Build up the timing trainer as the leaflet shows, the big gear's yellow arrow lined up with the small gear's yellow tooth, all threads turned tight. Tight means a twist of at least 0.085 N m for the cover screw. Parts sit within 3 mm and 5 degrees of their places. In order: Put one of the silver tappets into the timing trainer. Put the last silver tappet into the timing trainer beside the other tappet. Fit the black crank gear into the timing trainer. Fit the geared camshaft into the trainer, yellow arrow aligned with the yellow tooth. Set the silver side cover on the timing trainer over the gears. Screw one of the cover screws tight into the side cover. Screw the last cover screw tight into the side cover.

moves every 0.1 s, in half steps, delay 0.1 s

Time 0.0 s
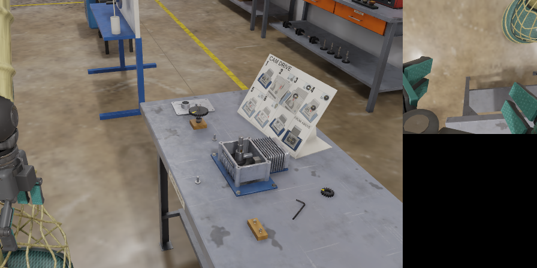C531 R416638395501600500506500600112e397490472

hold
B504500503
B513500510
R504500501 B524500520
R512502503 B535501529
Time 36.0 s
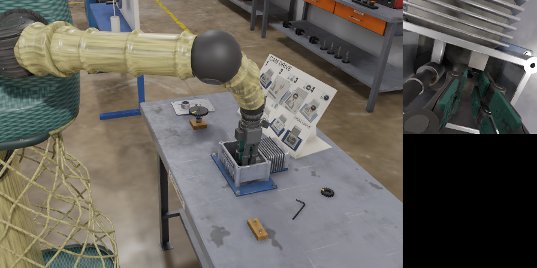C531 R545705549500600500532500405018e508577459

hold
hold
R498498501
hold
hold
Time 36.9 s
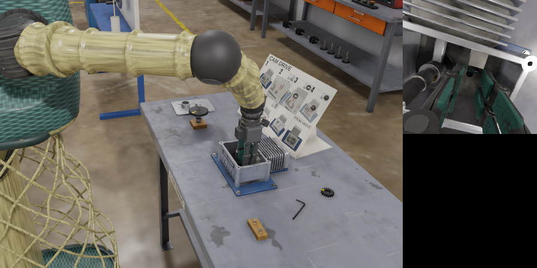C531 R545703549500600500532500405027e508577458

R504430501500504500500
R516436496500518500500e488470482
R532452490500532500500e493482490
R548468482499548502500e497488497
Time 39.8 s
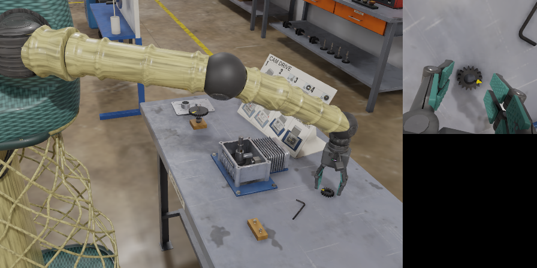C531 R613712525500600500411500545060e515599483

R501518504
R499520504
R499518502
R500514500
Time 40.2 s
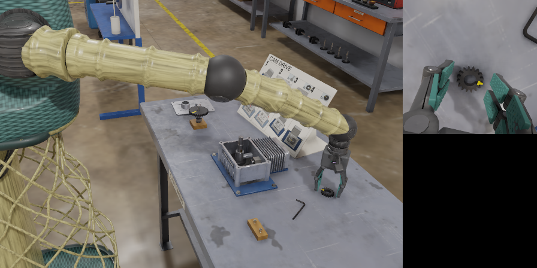C531 R614715525500600500411500545060e515601485

R499508502
R499502502
hold
R498500499
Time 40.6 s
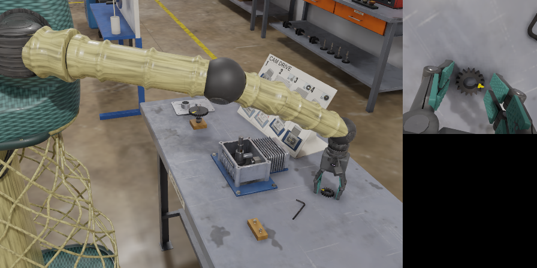C531 R614717525500600500411500545060e515603486

hold
hold
hold
R499498502500500500460
R499498502500500500460
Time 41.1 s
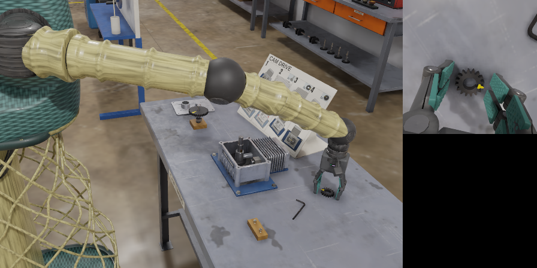C531 R614717525500600500411500545060e515603485

R500498500500500500460
R500500500500500500460
R500500500500500500490
R498500501500498500490
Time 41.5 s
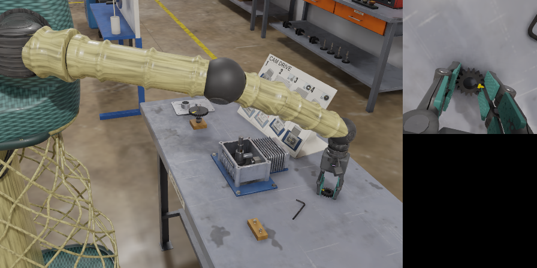C531 R614717525500600500411500545040e515603486

R498500501500500500490
hold
hold
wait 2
R498482501500498500500
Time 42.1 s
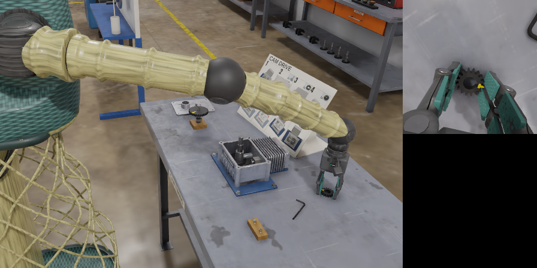C531 R614717525500600500411500545040e515603485

R495464503500494500500e500476479
R480442511500480500500
R461436520502466501500
R446434529500452500500
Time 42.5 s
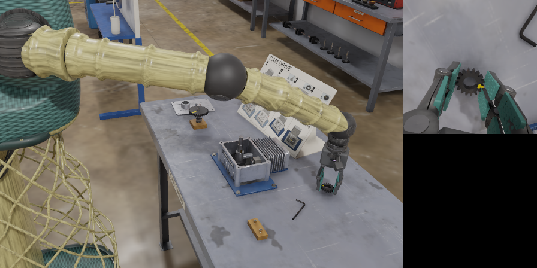C531 R612711526500600500408500539040e515597481

R434442536499442502500
R431448539499438502500e487446457
R430454537499436502500
R428460536501434504500
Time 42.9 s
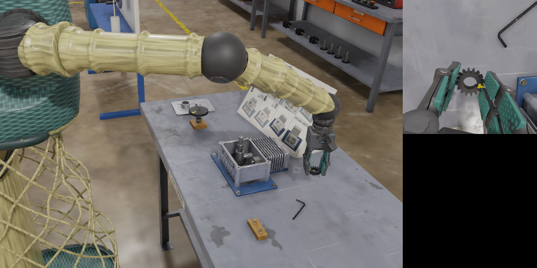C531 R599698533501600500400501499040e513582472

R429462538501434504500
R429466540499434502500e490472476
R429468540500434500500
R427472538499434502500
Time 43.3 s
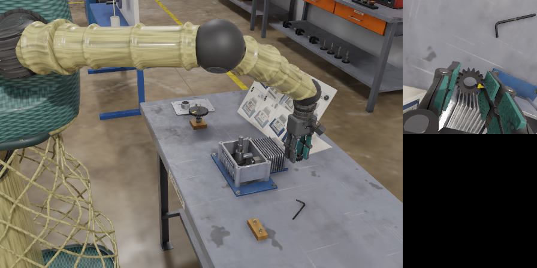C531 R584690541501600500412501452040e510573465

R428472536499434502500e492476485
R427474538499434502500e492480485
R427476540499434502500e494486490
R427480538499434502500
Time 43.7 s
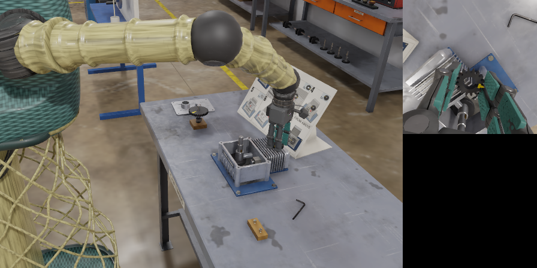C531 R568684549501600500446500416040e508568462

R429482538499434502500
R429484538500434500500e498488501
R430490537500436500500e499496502
R437496532501444502500e501498504
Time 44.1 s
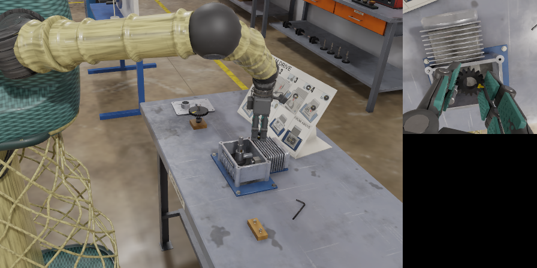C531 R553680557501600500493500400040e507564462

R449500527501454502500e502500507
R466510519499468502500e504506507
R478514513500480500500
R490510506500490500500
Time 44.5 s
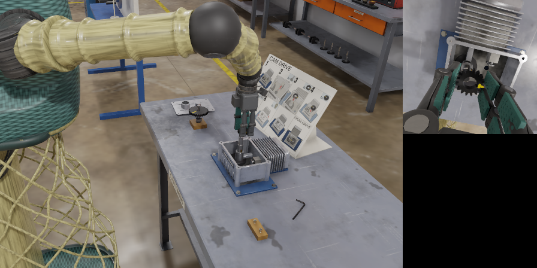C531 R541681562500600500528500404040e508564463

hold
hold
R498512501502502501500
R498526501
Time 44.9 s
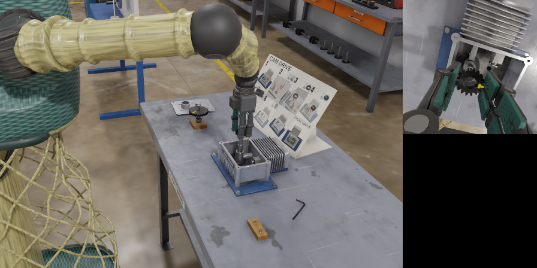C531 R540682563500600500532500405040e508565463

R500536500
R500536500
R498534499e505524504
R498528499
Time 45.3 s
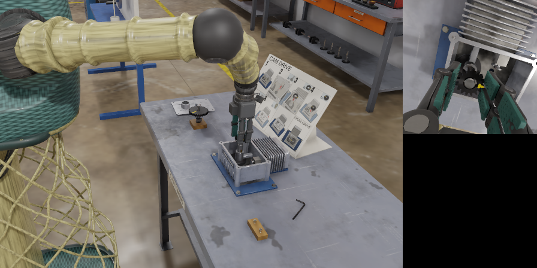C531 R540688563500600501531501405040e509568465

R500524500
R499524502
R498526499
R498522499
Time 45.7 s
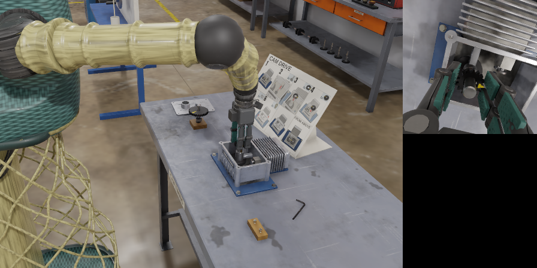C531 R540695563500600501531501405040e510572466

R498516499
R498514499
R498512501
R498510501
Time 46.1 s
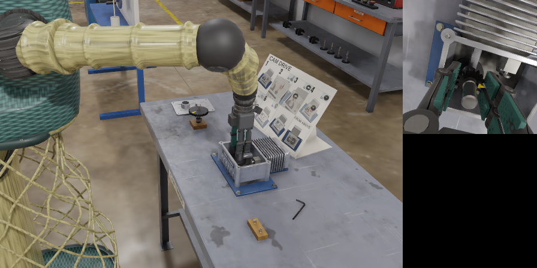C531 R540699563500600501531501405040e511574467

R498506499e501510498
hold
hold
hold
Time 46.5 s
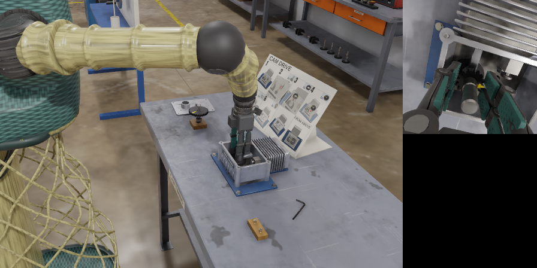C531 R540700563500600501531501405040e511575467

R498502499500500500512
hold
hold
hold
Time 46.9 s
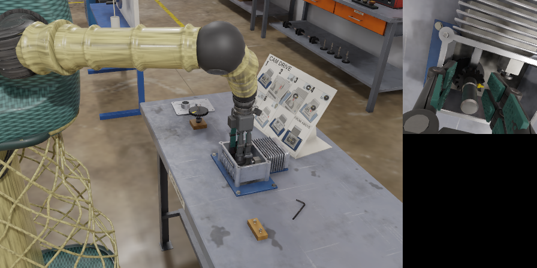C531 R540701563500600501531501405053e511575467

R499500502
hold
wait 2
R500480500
R500456500
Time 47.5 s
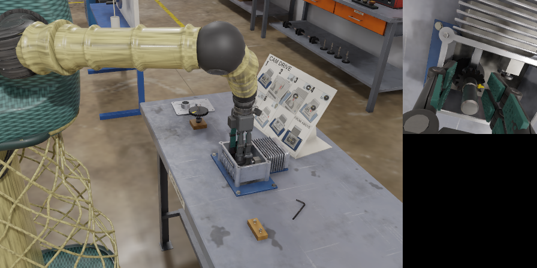C531 R540701563500600501531501405053e511575467

R499428502e489462480
R499412504e487458480
R491416516e490456493
R482434536499498502500e498466516
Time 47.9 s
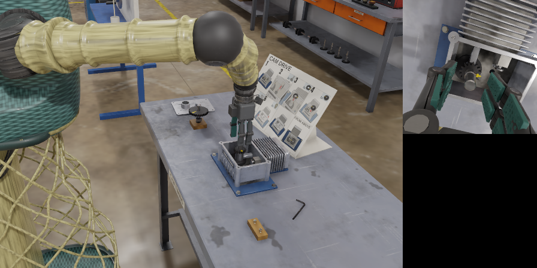C531 R540687563500600501531501405053e509568464

R466452569499496502500e508472548
R452468597500494500481e515480575
R444484611498492499500e518488592
R441494616498492499500e518498600
